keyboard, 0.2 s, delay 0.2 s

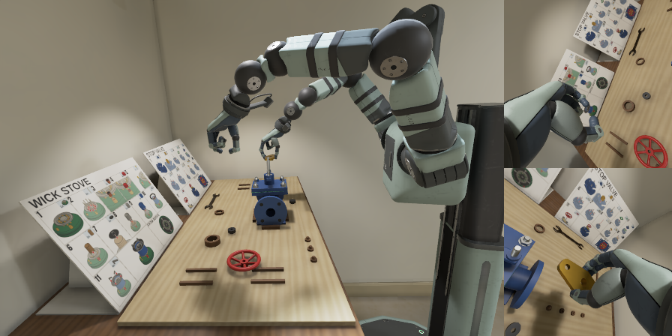R 61 207 1005, 1 100 0, -91 1 42, 31, tips 14 17 104, 20 60 105, 5 61 105, -8 36 46. L -76 119 639, 1 100 0, 87 -1 -50, 11, tips 14 -22 91, 14 -57 92, 5 -36 62, -8 -34 55. Base. Camera 417, -2 24 97, 100 6 0

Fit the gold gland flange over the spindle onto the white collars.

R> a9 r21 s37 q6 x15
